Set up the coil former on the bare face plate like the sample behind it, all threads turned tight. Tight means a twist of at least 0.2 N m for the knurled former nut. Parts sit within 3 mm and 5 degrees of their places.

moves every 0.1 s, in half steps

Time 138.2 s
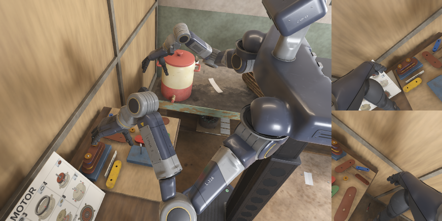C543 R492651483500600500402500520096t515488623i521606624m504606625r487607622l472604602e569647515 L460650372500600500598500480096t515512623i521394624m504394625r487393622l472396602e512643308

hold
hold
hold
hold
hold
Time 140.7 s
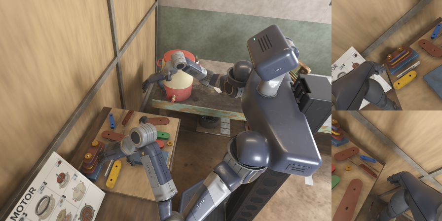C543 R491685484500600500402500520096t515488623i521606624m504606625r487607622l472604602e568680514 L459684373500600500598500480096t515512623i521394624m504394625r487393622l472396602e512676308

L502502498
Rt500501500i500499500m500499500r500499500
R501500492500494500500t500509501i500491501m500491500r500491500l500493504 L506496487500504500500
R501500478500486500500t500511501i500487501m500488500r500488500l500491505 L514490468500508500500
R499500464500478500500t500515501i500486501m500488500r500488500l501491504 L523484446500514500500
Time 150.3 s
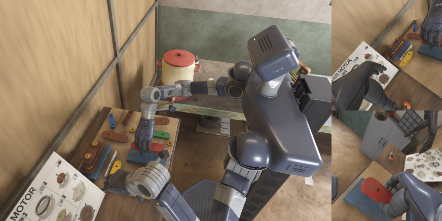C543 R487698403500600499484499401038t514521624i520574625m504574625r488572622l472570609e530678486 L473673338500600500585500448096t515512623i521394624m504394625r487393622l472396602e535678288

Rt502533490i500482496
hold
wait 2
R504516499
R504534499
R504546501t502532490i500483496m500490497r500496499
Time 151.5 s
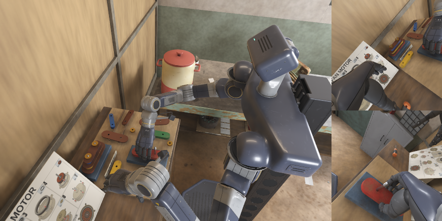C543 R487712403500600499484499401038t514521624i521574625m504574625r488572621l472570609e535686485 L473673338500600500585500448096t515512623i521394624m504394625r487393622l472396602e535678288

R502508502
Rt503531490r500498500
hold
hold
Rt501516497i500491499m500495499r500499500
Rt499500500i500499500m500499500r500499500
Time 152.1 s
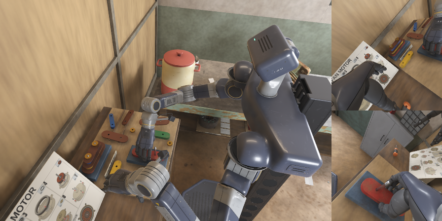C543 R487713403499600499484499401038t515520624i521574625m504574626r488572621l472570609e536687485 L473673338500600500585500448096t515512623i521394624m504394625r487393622l472396602e535678288

Rt500498500i500501500m500501500r500501500l500502500
Rt500498500i500503500m500503500r500503500l500503500
Rt500498500i500504500m500504500r500504500l500505500
Rt500494500i500505500m500505500r500506500l500509500
Rt500496500i500503500m500502500r500504501l500508500
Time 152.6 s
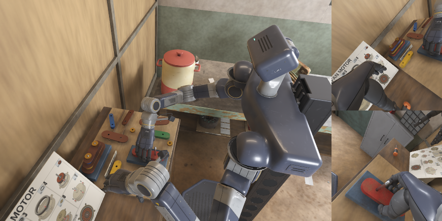C543 R487713403500600499484499401050t515514625i521579626m504579626r488577621l472578609e536687485 L473673338500600500585500448096t515512623i521394624m504394625r487393622l472396602e535678288

Rt500498500i499500500
Rt500501500
Ri500499500
R502486502
R502460502
R502436502e478464505
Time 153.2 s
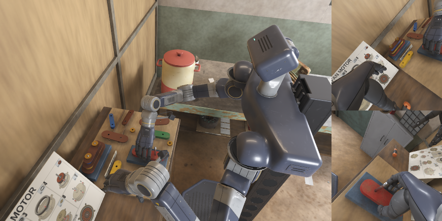C543 R487709403500600499484499401049t515514624i521579626m504579626r488579622l472581609e534685485 L473673338500600500585500448096t515512623i521394624m504394625r487393622l472396602e535678288

R502420500e472454504
R502422500e474458499
R504436501r500501500e480466499
R502460502
R502484502
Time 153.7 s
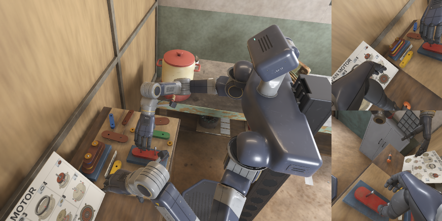C543 R487692403500600499484499401049t515514624i521579626m504579626r488579622l472581609e528675486 L473673337500600500585500448096t515512623i521394624m504394625r487393622l472396602e535678288

hold
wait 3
Ri500502500m500499499
Rt500494501i498508501m500490495r500494498l500499500
Rt500484501i496518501m501474480r501477488l503484498
Rt500477499i495522498m501468462r502462465l506463483
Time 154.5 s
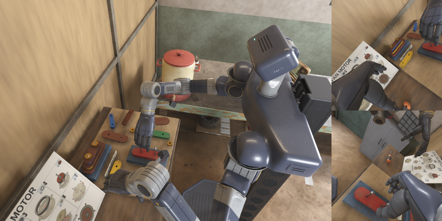C543 R487691403500600499484499401057t515504626i518593627m505559613r488563614l474571608e528675486 L473673338500600500585500448096t515512623i521394624m504394625r487393622l472396602e535677288

Rt500480498i496517497m501477457r502468456l506460461
Rr502485459l504477455
Ri499504499m501499488r501498478l501494471
Rm501500496l500501488
Rr500500498l500501497
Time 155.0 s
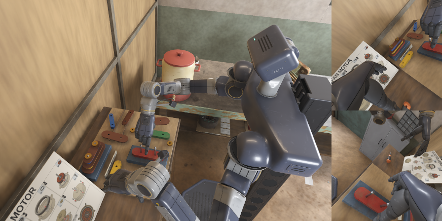C543 R487691403500600499484499401071t515488623i516605624m506544575r490540567l479539562e528675486 L473673338500600500585500448096t515512623i521394624m504394625r487393622l472396602e535678288

R504498514t500512501i499492501r500500499l500501497
R507496537500496500500t500516500i499488501
R510494563500494500500t500515498i500488501
R513494585500492500500t500510493i500492499
R515494597500490500500i500492492e541506549
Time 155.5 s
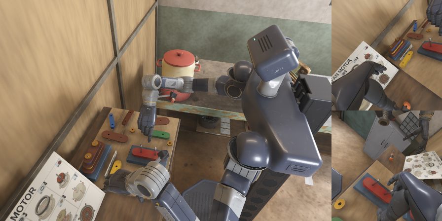C543 R489690419500600499489499401044t515507620i515590625m506544575r490540566l478539560e534677492 L473673338500600500585500448096t515512623i521394624m504394625r487393622l472396602e535678289

R515494599500490500500t500507500i500494500m500500499r500500499e541502547
R515492601500490500500t500500498i500500498e540502541
R517492601500488500500t500503498i500498500e539500537
R515494601502488498500t500510495i501488497m500500498r500501498l500500498e537496533
R515494601502490498500t500498499i500500496m500500501r500500501l501500500e537482539
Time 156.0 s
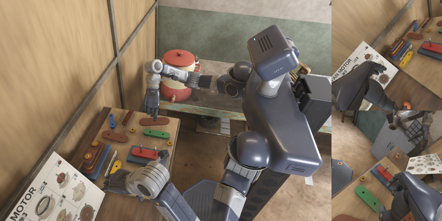C543 R493688447500600499500499400031t515516616i515579621m506544573r490540565l478539558e546677504 L473673338500600500585500448096t515512623i521394624m504394625r487393622l472396602e535677288

R515502597500490500500t500501500i500499500m499500500r499500500e542472545
R514518593502488500500t501506499i501494500m500500498r500500498l500500498e546470544
R512542575502490500500t500496500i500503498m500500501r500500501l500500501e538490527
R508566545500492500500t499494500i500505496m500500501r500500501e529520506
R504572518500494500500t498492500l500500502e518530496
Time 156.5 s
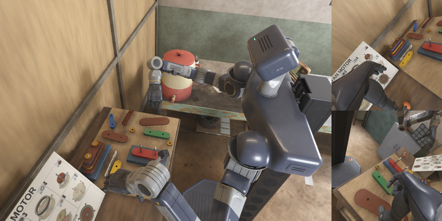C543 R496699466500600499509499400038t515510617i515584618m506544574r490540566l479539560e557675513 L473673338500600500585500448096t515512623i521394624m504394625r487393622l472396602e535678289

R503556504502496500500t500497500
R502534500t500499500
hold
R502502500t501500499
Rt501500500
hold
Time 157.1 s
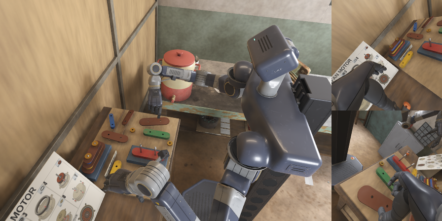C543 R496706466500600500510500400040t515509617i515585617m506544574r490540566l478539560e559679512 L473673338500600500585500448096t515512623i521394624m504394625r487393622l472396602e535678288

R502498500
R502502500
R500522500
R500546500500498500500
R500558500
R500558500
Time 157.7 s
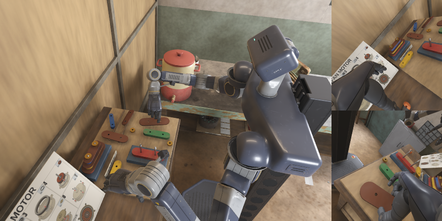C543 R495716466500600500511500401040t515509617i515585617m506544574r490540566l478539560e560683510 L473673338500600500585500448096t515512623i521394624m504394625r487393622l472396602e535678288

R500544500
R502530500e504506497
R502520500
R502514502
R502512502
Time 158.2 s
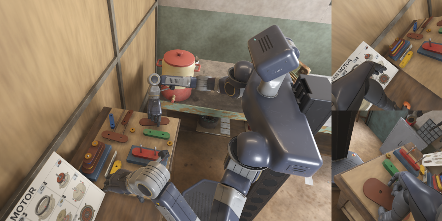C543 R495722466499600500511500401040t515509616i515585617m506544574r490540566l478539560e561685509 L473673338500600500585500448096t515512623i521394624m504394625r487393622l472396602e535678288

Rt500499500
hold
Ri500499501
hold
Rt500499501
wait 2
Rt500505493i500495493
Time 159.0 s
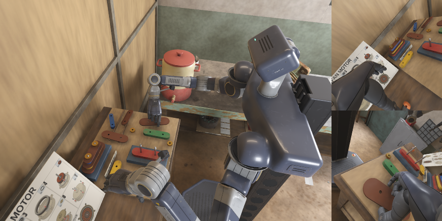C543 R495722466500600500511500401040t515509616i515585617m506544574r490540566l478539560e561685509 L473673338500600500585500448096t515512623i521394624m504394625r487393622l472396602e535678289

hold
R502506500t501505493i501495493
Rt500500501i500500501
Rt500503502i500496501m500500499r500500499l501500499
R502498500m500500498r500500498l501500498
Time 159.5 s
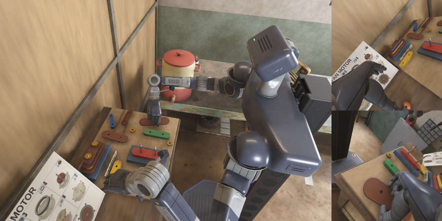C543 R495723466500600500511500401034t515513611i515580612m506544574r490540566l478539560e562686509 L473673338500600500585500448096t515512623i521394624m504394625r487393622l472396602e535678288

Rt500505499i500495498m500500497
Ri501496498r500501498l500500498
hold
hold
hold
Rt500502500i500498500
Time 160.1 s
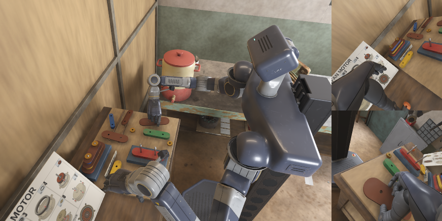C543 R495723466500600500511500401032t515514610i516579611m506544571r490541563l479539557e561686509 L473673338500600500585500448096t515512623i521394624m504394625r487393622l472396602e535678288

Rt501500500i499500500
Rt500499502i500502502
Rt499497505i500503505
Rt499496507i500503507
Rt498497505i500502505
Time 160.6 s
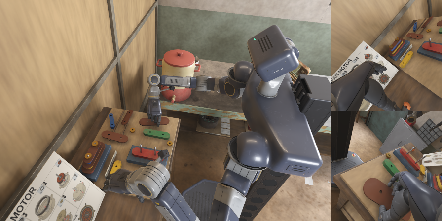C543 R495723466500600500511500401035t515513615i515582616m506544571r490541563l479539557e561686509 L473673338500600500585500448096t515512623i521394624m504394625r487393622l472396602e535678288

Rt498497504i500503504
Rt499496502
Rt500495502i500504502
hold
Rt500495501i500505501
Rt498495500
hold
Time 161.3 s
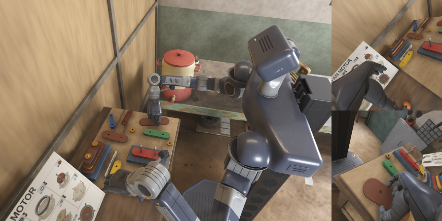C543 R495722466500600500511500401037t514512617i516583619m506544571r490541563l479539557e561685509 L473673338500600500585500448096t515512623i521394624m504394625r487393622l472396602e535678289

Rt498495500i500505500
Rt499496500
Rt501502493i500495489m500500503r500499503l500500503
Rt501503492i500492489
Rt502504493i500496493
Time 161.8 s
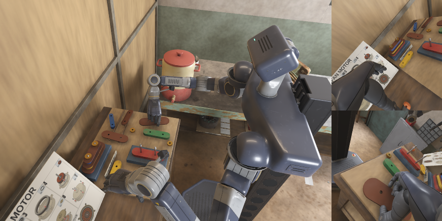C543 R495724466500600500511500401033t515513610i516579609m506544574r490540566l478539560e561686509 L473673338500600500585500448096t515512623i521394624m504394625r487393622l472396602e535678288

Rt501502499i500501501
Rt500504502i500497501m500500499r500500499l501500499
Ri500496500m500500498r500501498l501500498
Rt500504500i500495498
Ri501496498m500500498r500500498l500500498
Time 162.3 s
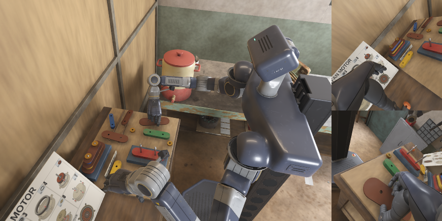C543 R495723466500600500511500401032t515514611i515579610m506544572r490541564l479539558e561686509 L473673338500600500585500448096t515512623i521394624m504394625r487393622l472396602e535678288

hold
hold
hold
R502498500
hold
R502496500
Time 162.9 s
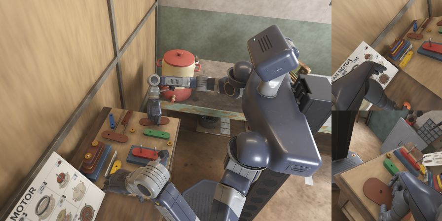C543 R495723466500600500511500401032t515514611i516579609m506544571r490540563l479539557e561686509 L473673338500600500585500448096t515512623i521394624m504394625r487393622l472396602e535678288

hold
R502496502t500506499i500494499m500500499r500501499l500500499
R502494502
R502492500t501508499i501493499m500500498r500501498
R502488500i501492498l500501499
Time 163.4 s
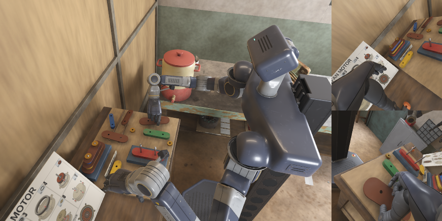C543 R495722466500600500511500401032t515514611i516579610m506544570r490541562l478539556e561685509 L473673338500600500585500448096t515512623i521394624m504394625r487393622l472396602e535678288

R502472500t501509498i501491498
R501454496t500510498m500500499r500500499
R499438480500502500500
R499430460500506500500t500512497i502489497m500500499r500500499l501500499e474472503
R498442438500510500500e471478498
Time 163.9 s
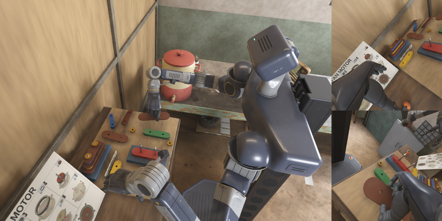C543 R495709462500600500509500400032t516514611i516579610m506544568r490541561l478540555e558681510 L473673338500600500585500448096t515512623i521394624m504394625r487393622l472396602e535677288

R495458418500512500500e468490488
R494466410500512500500t500514497i501487496m500500499r500501499l500500499e461492481
R494466410500514500500e459490479
R494468410498514500500t501515497i502486496m500500498r500501499e457488477
R494468412498512502500e454484474
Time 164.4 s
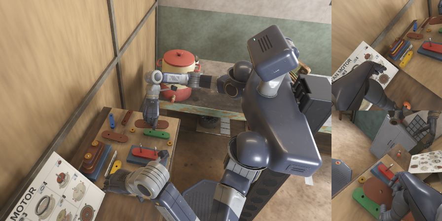C543 R493698435500600500495500400032t516514611i516579610m506544566r490542559l479540554e547677505 L473673338500600500585500448096t515512623i521394624m504394625r487393622l472396602e535678288

R494466412500512502500t501517496i503484495r500500499l500501499e452480470
R494466412500514500500e449478466
R495470414498514500500t501518496i502483495m500501499r499500498e451478464
R495476420498512500500
R497490434500510500500t501520495i502482494l500500499
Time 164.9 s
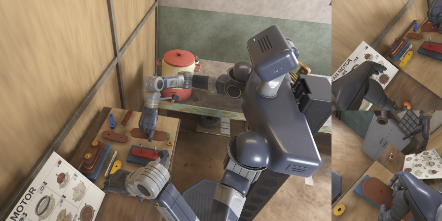C543 R490690411500600500483500401033t516514611i516579610m506545565r490542558l478541553e533671496 L473673338500600500585500448096t515512623i521394624m504394625r487393622l472396602e535678288

R497504448500508502500
R499514462498504502500t501521494i503481493m500500499r500501499
R500516472498502500500
R500510486t501523494i503479493m500500498l501500499
hold
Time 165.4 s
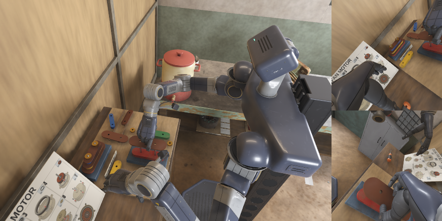C543 R490693403500600500480500402033t516514611i516579610m506545564r490543557l478541552e529672490 L473673338500600500585500448096t515512623i521394624m504394625r487393622l472396602e535678288

R502500502
hold
R504500501500500502500
R504504501504500503500
R504508501506498503500
R504510499506498501500
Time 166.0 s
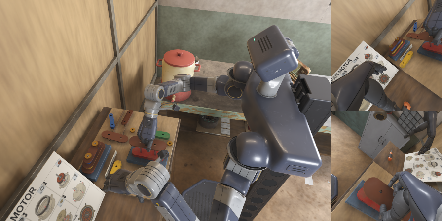C543 R490695403499600503481502402033t516514611i516579610m506545563r490543557l478541551e529671489 L473673338500600500585500448096t515512623i521394624m504394625r487393622l472396602e535678288

R504510501
hold
hold
hold
R502500500
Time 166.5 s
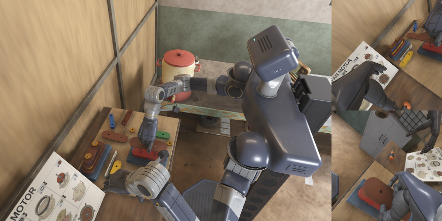C543 R490696403499600504481504402033t516514611i516579610m506545563r490543557l478541551e529672489 L473673338500600500585500448096t515512623i521394624m504394625r487393622l472396602e535678288

R502504500498498500500
R502508502
R500508502e505502505
R502508502e503500504
R502508502e502504502
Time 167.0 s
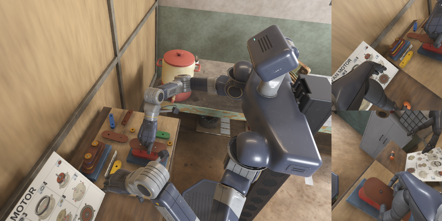C543 R490699403499600503482503402033t516514611i516579610m506545563r490543557l478541551e530672490 L473673338500600500585500448096t515512623i521394624m504394625r487393622l472396602e535678288

R502508502e502504500
R502508502
R502510502
R502510502
R502508502
